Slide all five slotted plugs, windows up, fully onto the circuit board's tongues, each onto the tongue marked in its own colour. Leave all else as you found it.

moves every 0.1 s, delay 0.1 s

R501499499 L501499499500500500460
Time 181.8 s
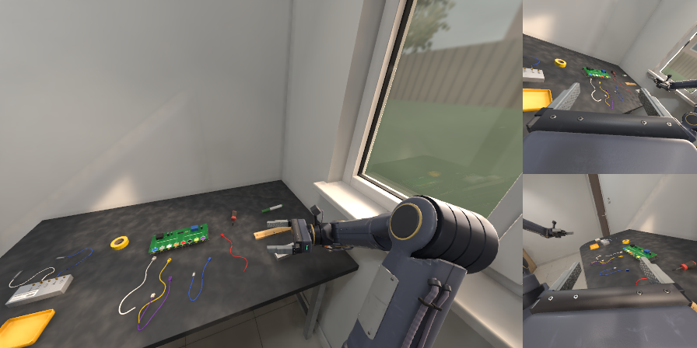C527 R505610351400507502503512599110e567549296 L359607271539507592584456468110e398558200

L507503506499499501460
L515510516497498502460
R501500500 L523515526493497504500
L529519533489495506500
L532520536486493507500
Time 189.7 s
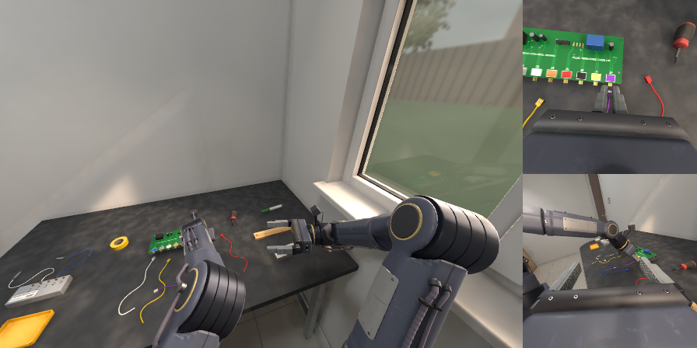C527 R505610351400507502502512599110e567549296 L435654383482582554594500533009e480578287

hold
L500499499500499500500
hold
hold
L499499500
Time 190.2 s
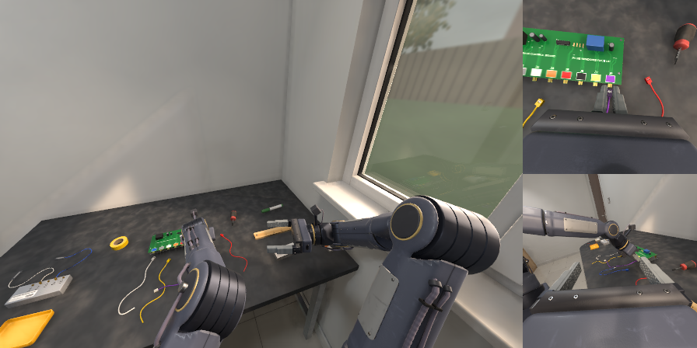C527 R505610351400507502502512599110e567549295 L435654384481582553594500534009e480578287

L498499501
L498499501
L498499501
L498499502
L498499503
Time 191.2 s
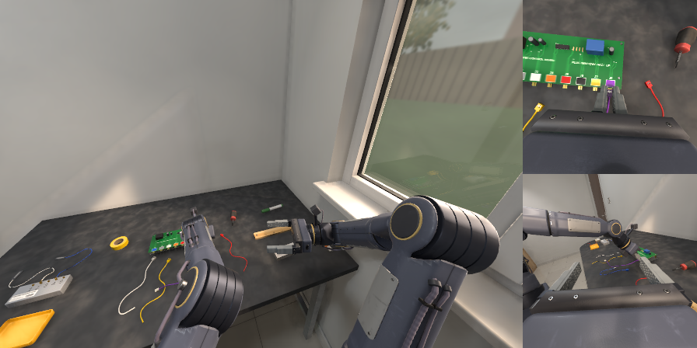C527 R505610351400507502502512599110e567549296 L434654386481583552594500534010e479580289

hold
L499499501
L499499499
L500499498
hold
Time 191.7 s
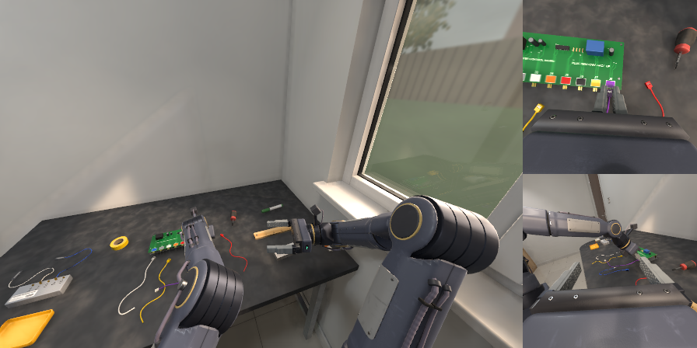C527 R505610351400507502502512599110e567549296 L434654386481583553594500534009e479580289

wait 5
L500499497500500500512
hold
hold
hold
hold
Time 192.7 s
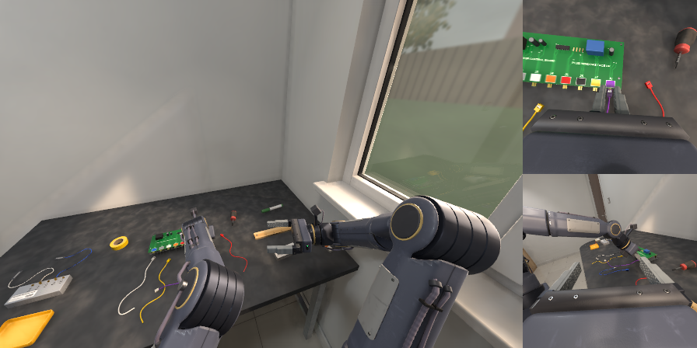C527 R505610351400507502502512599110e567549295 L434654386481582553594500534020e479579288

hold
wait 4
L499499500
L499499501
L499499500
hold
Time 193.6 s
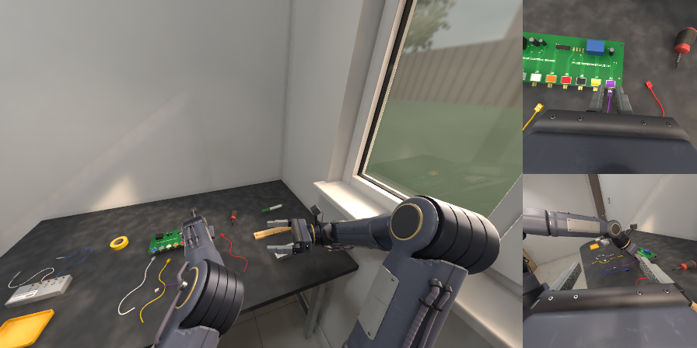C527 R505610351400507502502512599110e567549295 L434654386481582553594500534021e479579289

hold
L500491493500501500500
L497484486500503500500
L485486478501509500500
L471494473501514500500
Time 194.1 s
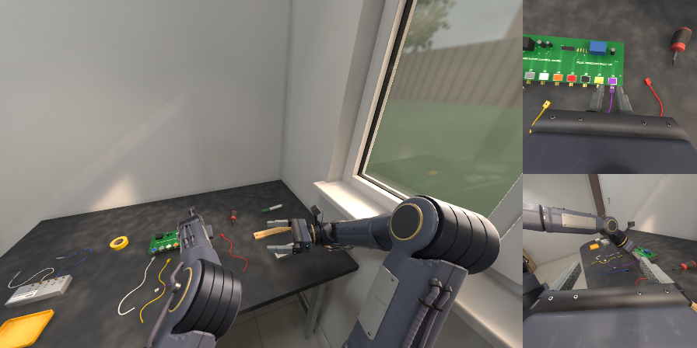C527 R505610351400507502502512599110e567549295 L433650382483582554595500530021e478576286

L462499472501516500500
L463502474500517500500
L465503475500516500500
L468503477500515500500
L473503480500513500500
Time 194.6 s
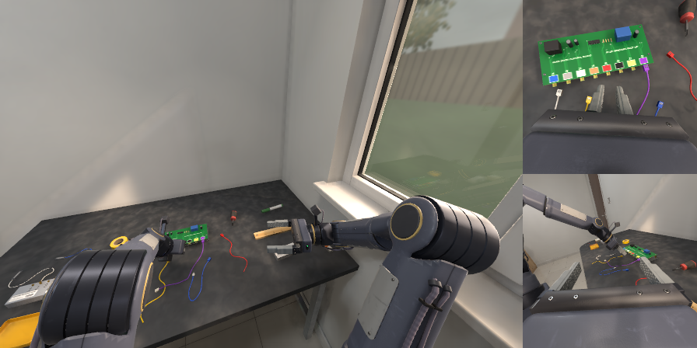C527 R505610351400507502502512599110e567549296 L413651367501582558600500498021e445558278

L478502484500510500500
L484501489500507499500
L489501492500505499500
L494500495500503500500
hold
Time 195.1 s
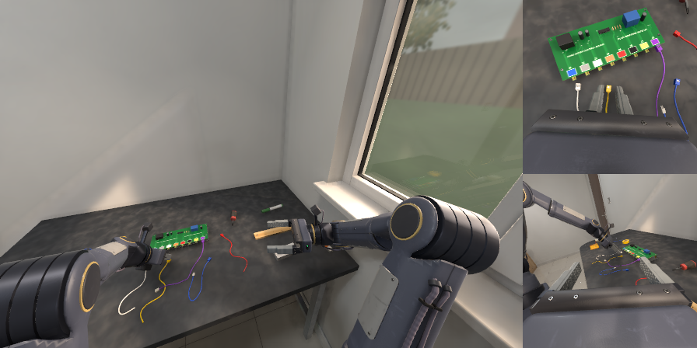C527 R505610351400507502502512599110e567549296 L406652362508582557599500486021e435557275

hold
L499500499
hold
hold
L501505502
L501512505
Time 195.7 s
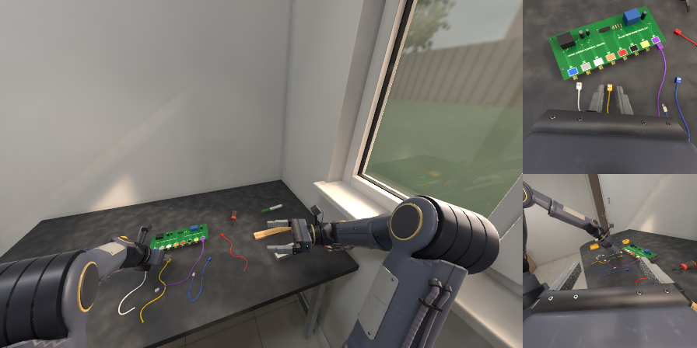C527 R505610351400507502502512599110e567549296 L405652362508582557599500486021e434557276

L501514506501500500500
L501513506
L501509504
L500505502
L500502500
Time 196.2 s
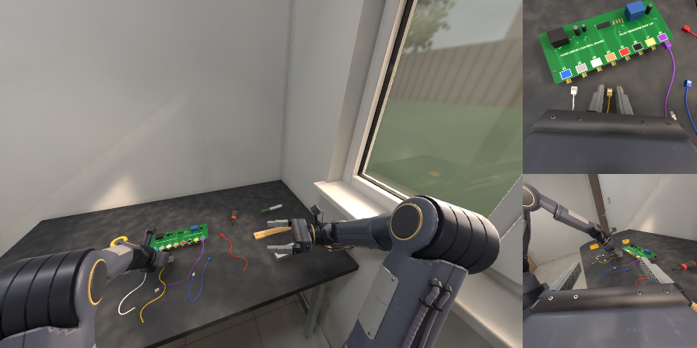C527 R505610351400507502503512599110e567549296 L406659365508581558599500486021e432561279

hold
hold
L499499499500500500479
hold
hold
hold
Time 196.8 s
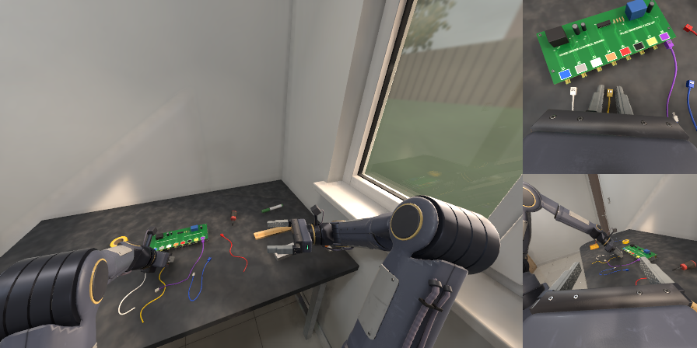C527 R505610351400507502502512599110e567549296 L406659365508581558599500486014e432561280

hold
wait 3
L500490495500497500500
L502480492500494500500
R500499498 L513477498500490500500
L526481508500485500500
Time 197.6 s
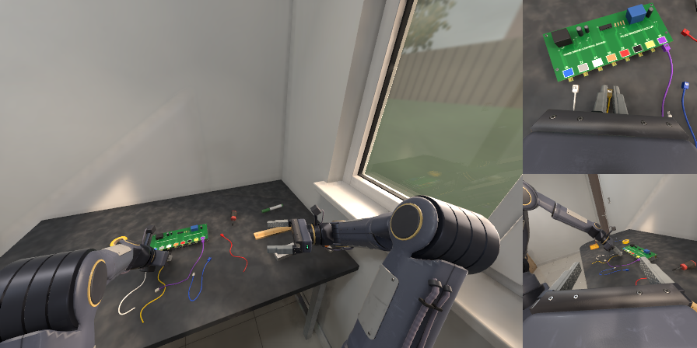C527 R505610351400507502502512599110e567549296 L407654364505581558600500492009e438557277

L535489517500483500500
L536496521500483501500
L534500522500484501500
L530501520500486500500
L521504518501488500500
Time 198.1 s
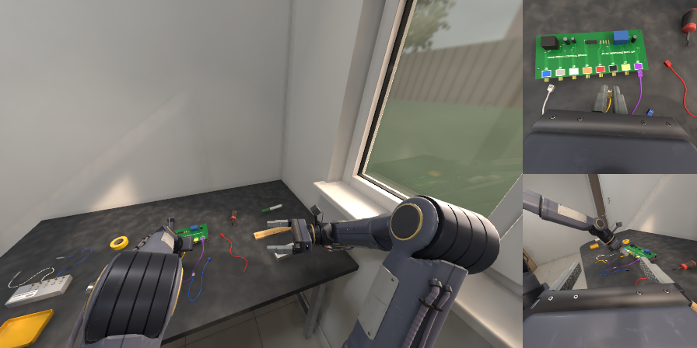C527 R505610351400507502502512599110e567549295 L424650374487582556598500522009e469566282

L512507515501491500500
L505508511500494500500
L500507506
L498503503
L498500501
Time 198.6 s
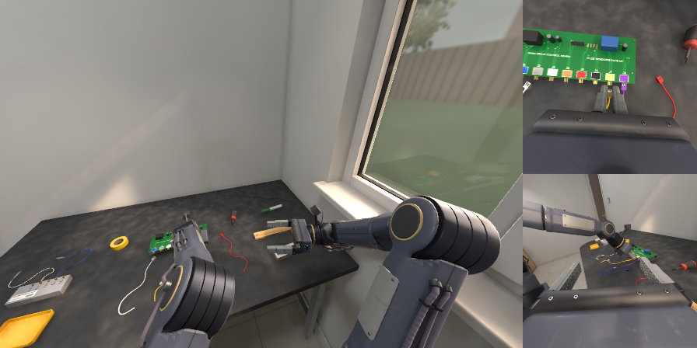C527 R505610351400507502503512599110e567549295 L429654380480582554594501533009e476574286

L499499500
hold
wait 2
L499499500
L498499501
L498500501
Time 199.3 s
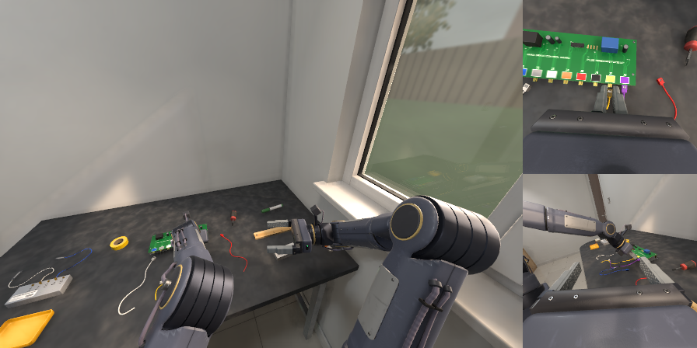C527 R505610351400507502502512599110e567549295 L429654381481582555594500533009e475574287

L499500501501500499500
L499499502
L498499503
L498499504
L497499505
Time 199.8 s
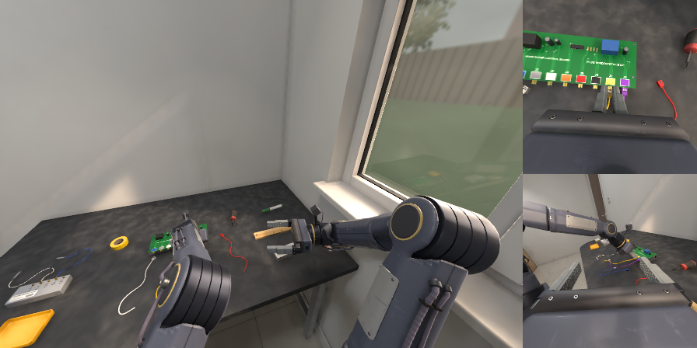C527 R505610351400507502502512599110e567549296 L428654383481582555594499533009e474575288

L497499506
L497499507
hold
hold
L499499501
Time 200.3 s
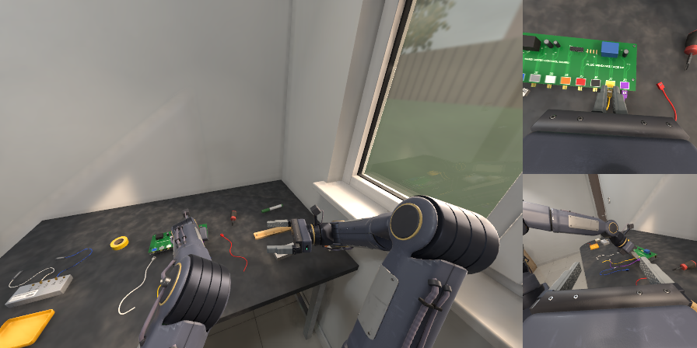C527 R505610351400507502502512599110e567549296 L427654384482582554594499533009e474576289

L499499499
L500499498
hold
hold
L500499499
L500499499500500500512
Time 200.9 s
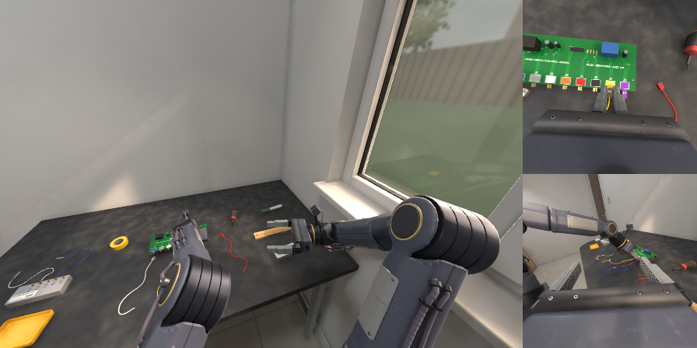C527 R505610351400507502502512599110e567549295 L428654384481581555594499533009e474575288

hold
hold
hold
hold
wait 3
L499492493500501500500
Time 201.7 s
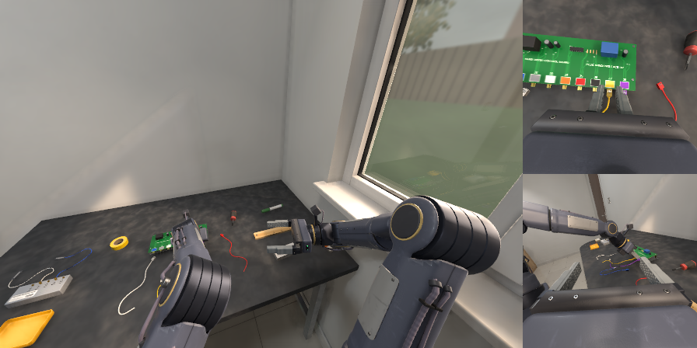C527 R505610351400507502502512599110e567549295 L428654384481581555594500533021e474575288

L496485487500502500500e500487491
L484485482500506500500
L470492479500510500500
L460499479501511500500
L459502480501512500500
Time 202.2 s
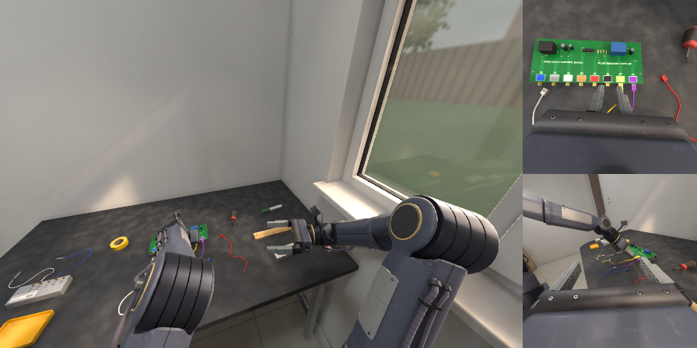C527 R505610351400507502502512599110e567549296 L421650377486581556597500525021e466567284

L458502480500512500500
L459502481500512500500
L463503483500511500500
L468502485501510500500
L474501487501508500500
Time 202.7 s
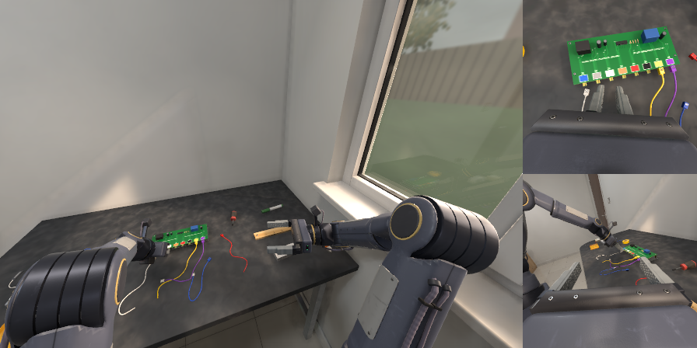C527 R505610351400507502502512599110e567549296 L399651367498581559600500503021e438560280

L478501489500506500500
L485501492500505500500
L490501494500504500500
L494500497
L497499498
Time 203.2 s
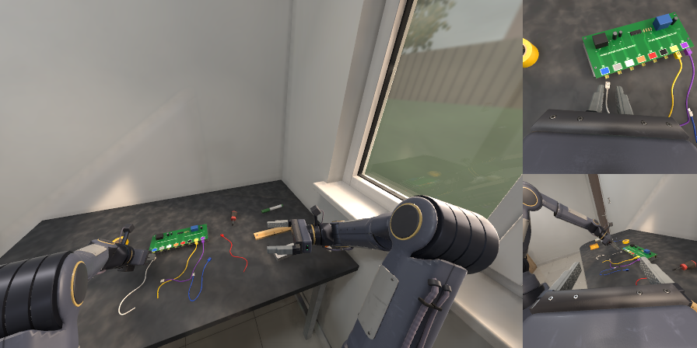C527 R505610351400507502502512599110e567549296 L389652362505581559600500491021e426560277

hold
hold
L501506504
L501512509
L501514510
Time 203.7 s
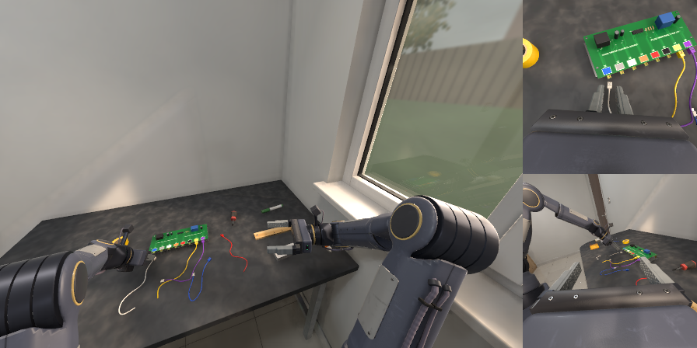C527 R505610351400507502503512599110e567549296 L389655364505581559600500491021e426562279

L501512509
L501509506
L500506504
L500503502
hold
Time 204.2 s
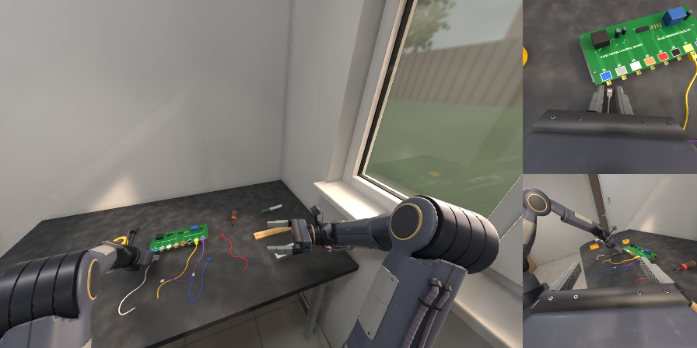C527 R505610351400507502503512599110e567549296 L389660367505581559600500491021e425566282

hold
L500499499500500499479
hold
L499499499500500500500
hold
L500499499
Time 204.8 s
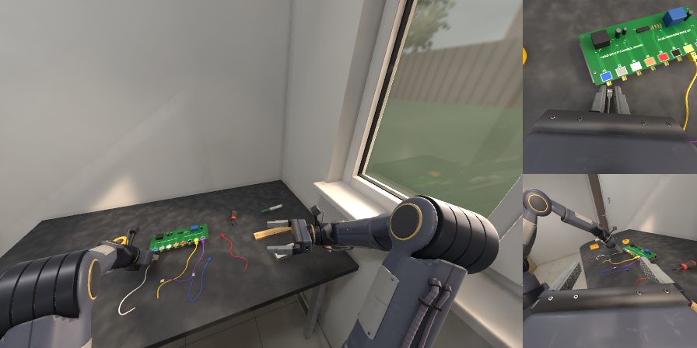C527 R505610351400507502502512599110e567549296 L389660367506581559600499491010e425566283

hold
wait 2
L499491492500496500500e508494496
L501482487500492500500e515486490
L510477489500488500500e525482489
L519480495500485500500e537486493
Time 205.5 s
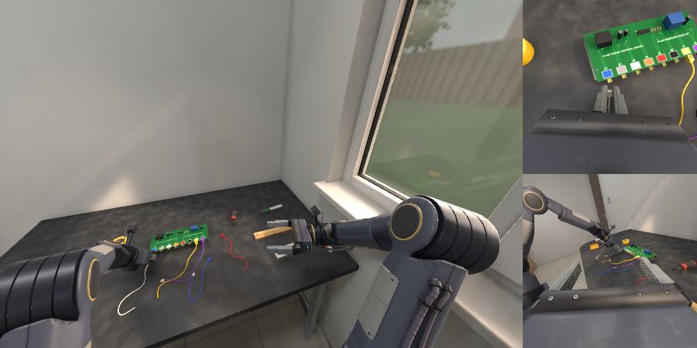C527 R505610351400507502502512599110e567549296 L390654364501580559600499499009e431560279

L525489504500483500500e546496502
L528497511500483501500e550506511
L522504514500485501500e544513515
L515507514500487500500
L506508511500492500500
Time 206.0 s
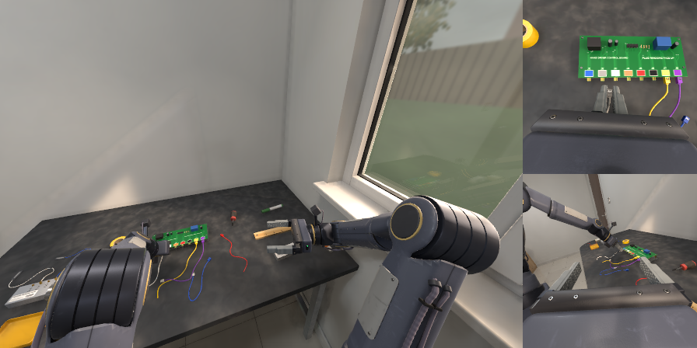C527 R505610351400507502502512599110e567549296 L402652368483581557596500528009e454564284

L501507507
L498504503
L499501501
hold
hold
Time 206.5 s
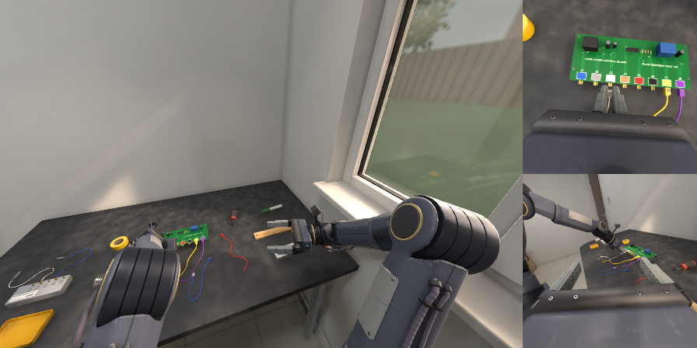C527 R505610351400507502503512599110e567549296 L402654372480581556594500533009e456566286

L498499501
L498498502
L498499502
L499499501
L499499502
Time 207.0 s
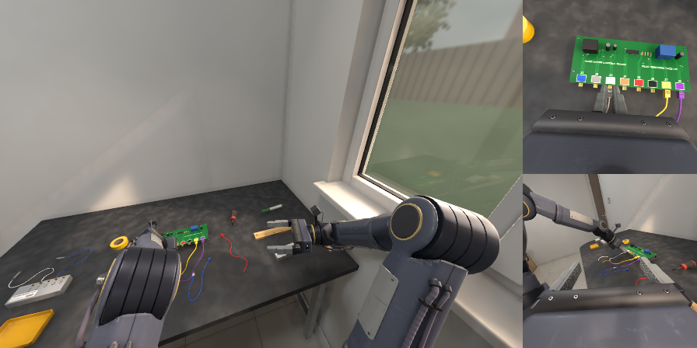C527 R505610351400507502502512599110e567549296 L402654373481581556594500533009e455567287

L498499503
L498499504
L497499506
L497499506
L497499507
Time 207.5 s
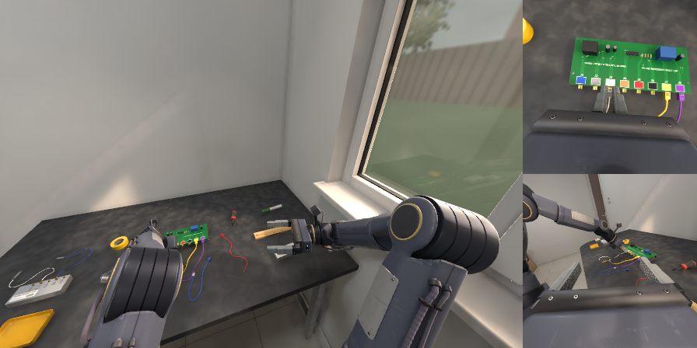C527 R505610351400507502502512599110e567549296 L401654374481581555594500533009e455568288

hold
hold
L498499502
L499499499
hold
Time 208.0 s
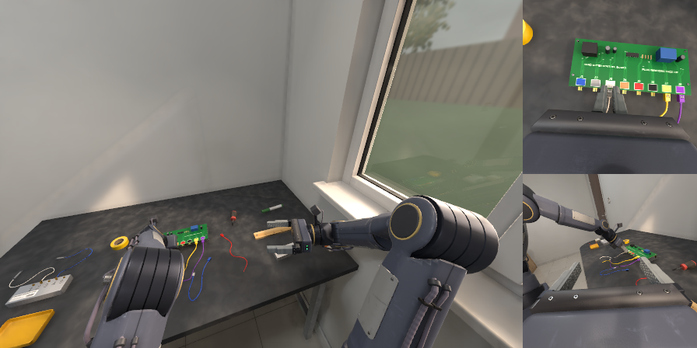C527 R505610351400507502503512599110e567549296 L401654375481581555594500533009e455569289

L500499499
hold
hold
L500499499501500500512
hold
hold
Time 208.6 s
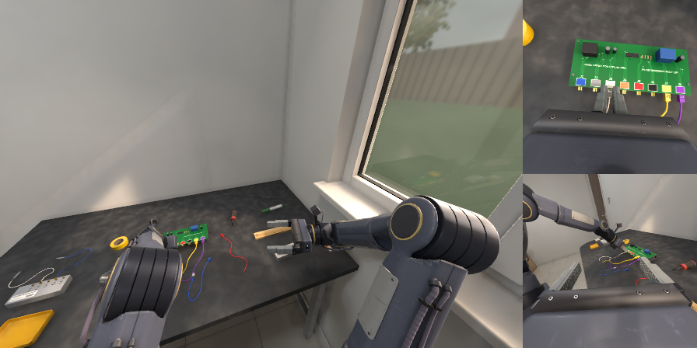C527 R505610351400507502502512599110e567549296 L401654374480580556594500533009e455568288

hold
hold
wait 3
L503492494500501500500
L509485489500503500500
L522485487500509500500
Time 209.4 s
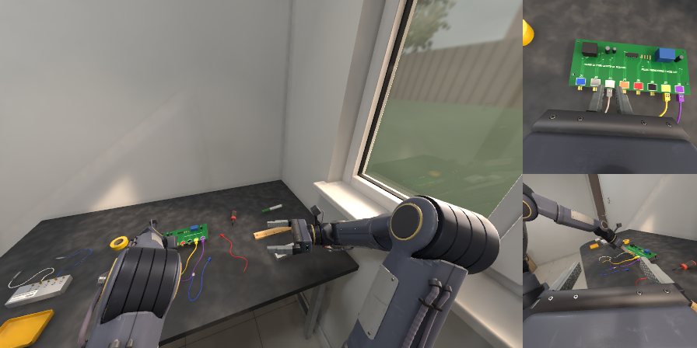C527 R505610351400507502502512599110e567549295 L402653373481580556595500533021e455567287

L532492487499515500500
L538497490499518500500
L539501492499517500500
L540503492499517499500
L540503492499518499500
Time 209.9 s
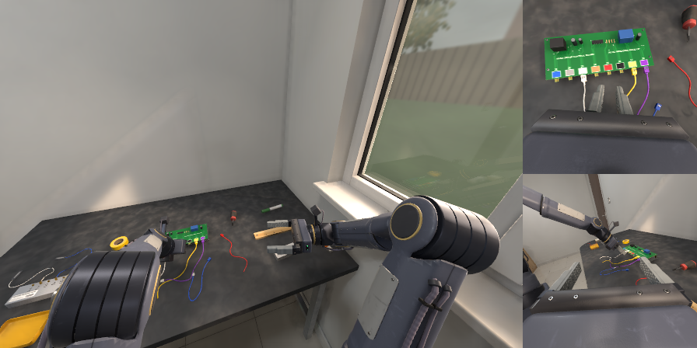C527 R505610351400507502502512599110e567549296 L419650368495581558600500508021e454558278

L537503492499517500500
L537503492499516500500
L533502493500515500500
L527501494500512499500
L519501495500509499500
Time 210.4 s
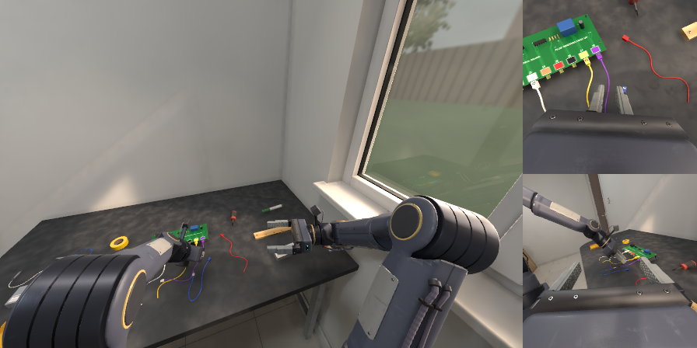C527 R505610351400507502502512599110e567549296 L441652365514582556597500475021e451554274

L512500496500506500500
L506500498500503500500
L503499499
hold
hold
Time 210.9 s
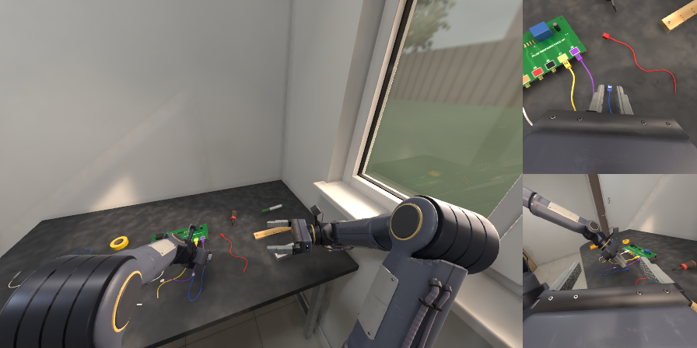C527 R505610351400507502502512599110e567549296 L446652364519582554595500467021e451554273

hold
L500506501
L501513504500501500500
L502515505
L502512505
L502509504
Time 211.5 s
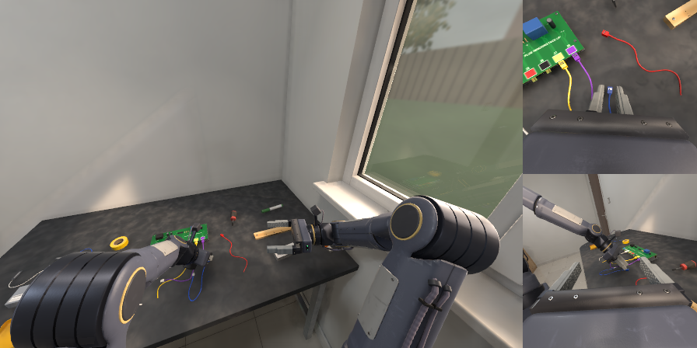C527 R505610351400507502503512599110e567549296 L446656366519582554594500466021e450557277

L500506502
L500503500500500500500
hold
hold
L500499499500500500479
hold
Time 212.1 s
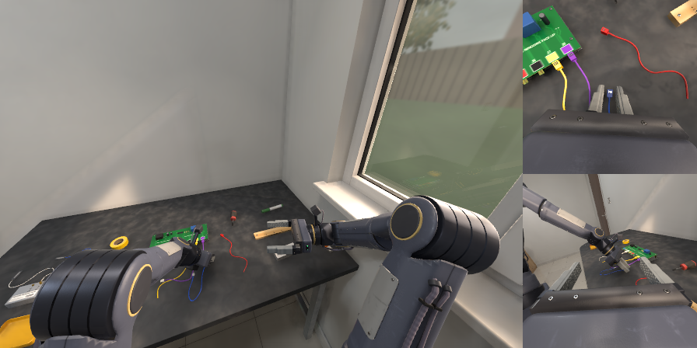C527 R505610351400507502502512599110e567549296 L447660367519582554594500467021e449559279

hold
hold
hold
hold
hold
